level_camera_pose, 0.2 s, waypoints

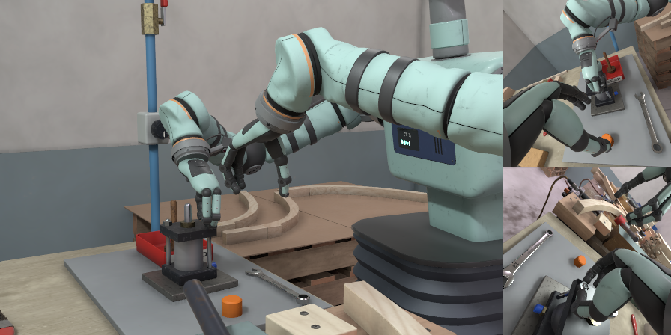R -72 236 887, 0 100 1, 34 1 -94, 6, tips 14 23 90, 16 47 92, 5 36 62. L 12 146 774, 13 97 22, 86 0 -51, 60, tips 12 -3 104, 20 -76 105, 5 -75 105. Base. Camera 346, 0 15 99, 100 0 0
R482559472500600501534501406006t500500500i500500500m500500500 L503536444513597522586500449060t500500500i500500500m500500500 B500500500

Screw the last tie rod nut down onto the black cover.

R482559472501600501496501400000t500506498i500496497m500500498
